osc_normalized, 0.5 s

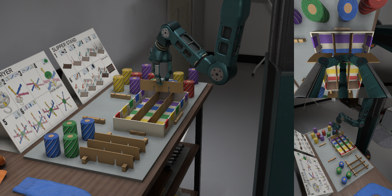R 343 -197 126, -2 4 -100, -65 76 5, 0, tips 0 -6 152, 5 3 152, -9 5 151. Base. Camera 341 1418 729, 4 -92 -39, -100 -3 -2

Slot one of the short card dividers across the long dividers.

[0.006, -0.002, -0.066, -0.047, 0.016, 0.001, 0.36, 0.000, 0.000, 0.000, 0.000, 0.000, 0.000, 0.000, 0.000, 0.000, 0.000, 0.000, 0.000]
